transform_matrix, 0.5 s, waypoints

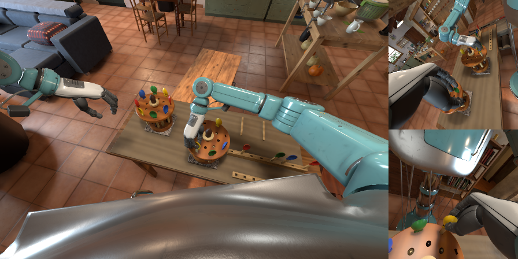R 324 -51 278, -19 -16 -97, -67 74 1, 6, tips 15 36 125, 22 56 126, 5 58 125. L 408 249 425, 0 0 -100, -39 92 0, 28, tips 15 -25 125, 22 -68 126, 4 -68 125. Base. Camera 87 -9 782, 52 -7 -85, -13 -99 0
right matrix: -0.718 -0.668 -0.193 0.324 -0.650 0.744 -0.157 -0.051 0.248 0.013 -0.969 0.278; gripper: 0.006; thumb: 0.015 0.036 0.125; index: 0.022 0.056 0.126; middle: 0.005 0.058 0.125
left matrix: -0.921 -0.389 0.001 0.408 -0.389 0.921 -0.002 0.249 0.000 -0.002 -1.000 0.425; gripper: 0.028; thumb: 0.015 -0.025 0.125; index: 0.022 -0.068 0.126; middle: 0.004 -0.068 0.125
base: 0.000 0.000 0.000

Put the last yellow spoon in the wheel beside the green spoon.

right matrix: -0.721 -0.668 -0.187 0.324 -0.649 0.744 -0.157 -0.052 0.244 0.008 -0.970 0.242; gripper: 0.000; thumb: 0.017 0.050 0.120; index: 0.020 0.048 0.123; middle: 0.004 0.054 0.123
left matrix: -0.921 -0.389 -0.001 0.407 -0.389 0.921 0.000 0.249 0.001 0.000 -1.000 0.425; thumb: 0.015 -0.024 0.125; index: 0.021 -0.068 0.126
